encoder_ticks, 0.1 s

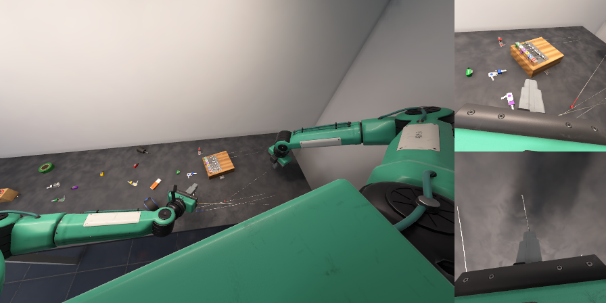R joints 70 72 -108 108 66 -60 -54, 443 -444 58, 0 -7 -100, -99 -16 1, 0. L joints 64 33 -119 119 155 53 98, 460 -8 114, 65 -60 -47, -68 -73 0, 0. Torso joints 809. Base. Head -22 51. Camera 125 -30 754, 57 -23 -78, -38 -93 0
2844,2863,816,3275,2802,1365,1432,0,2773,2420,692,3404,3810,2651,3165,0,809,0,0,2048,1796,2633

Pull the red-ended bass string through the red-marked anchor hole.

2844,2863,816,3275,2802,1365,1432,0,2773,2420,692,3404,3810,2651,3165,0,809,0,0,2048,1796,2633
